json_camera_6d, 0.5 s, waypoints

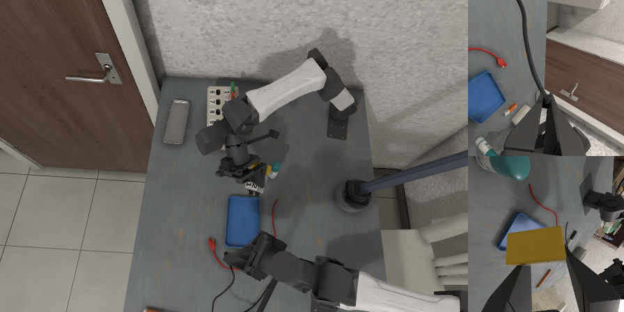R 61 73 903, 19 89 41, 69 18 -70, 51. L -13 250 764, -76 -22 62, -45 -50 -74, 9. Camera 988, 4 -39 -92
{"right": {"position": [0.061, 0.073, 0.903], "rotation": [0.700, -0.420, 0.578, 0.688, 0.179, -0.703], "gripper": 0.051}, "left": {"position": [-0.013, 0.250, 0.764], "rotation": [-0.472, 0.835, -0.282, -0.452, -0.504, -0.736], "gripper": 0.009}}

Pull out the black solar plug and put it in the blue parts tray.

{"right": {"position": [0.061, 0.073, 0.903], "rotation": [0.700, -0.420, 0.578, 0.688, 0.179, -0.703], "gripper": 0.041}, "left": {"position": [-0.013, 0.252, 0.761], "rotation": [-0.458, 0.839, -0.293, -0.449, -0.503, -0.738], "gripper": 0.000}}
